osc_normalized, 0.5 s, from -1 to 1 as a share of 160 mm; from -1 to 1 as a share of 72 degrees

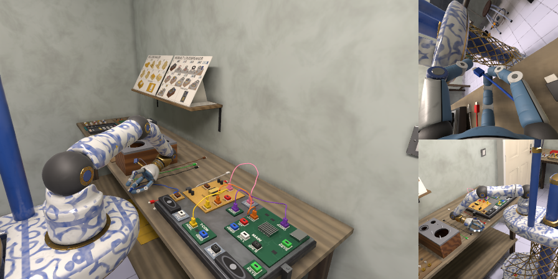R 303 288 29, -88 -30 -37, 35 12 -93, 20, tips 0 -40 147, 7 3 146, -7 3 146. Base. Camera 17 -637 588, 57 75 -33, 80 -60 2

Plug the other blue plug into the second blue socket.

[-0.035, 0.000, -0.025, -0.008, 0.030, 0.041, 0.74, 0.000, 0.000, 0.000, 0.000, 0.000, 0.000, 0.000, 0.000, 0.000, 0.000, 0.000, 0.000]
